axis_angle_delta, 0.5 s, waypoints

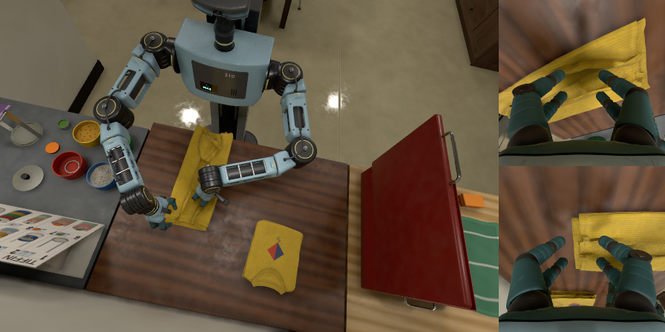R 588 -91 867, -3 18 -98, -100 0 3, 46, tips 19 -31 131, 19 31 131, -19 31 131, -19 -31 131. L 478 32 865, -4 -11 -99, 87 -50 2, 46, tips 19 31 131, 19 -31 131, -19 -31 131, -19 31 131. Base. Camera 711 149 1783, -39 2 -92, -19 98 10

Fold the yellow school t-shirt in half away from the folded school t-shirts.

right position: -0.1 0.4 -1.4; rotation: -0.32 0.90 0.29 1.6; gripper: 4.6; thumb: 0.0 0.0 0.0; index: 0.0 0.0 0.0; middle: 0.0 0.0 0.0; ring: 0.0 0.0 0.0
left position: 11.1 -0.9 -1.5; rotation: -0.08 0.19 0.98 29.2; gripper: 4.6; thumb: 0.0 0.0 0.0; index: 0.0 -0.1 0.0; middle: 0.0 0.0 0.0; ring: 0.0 0.0 0.0
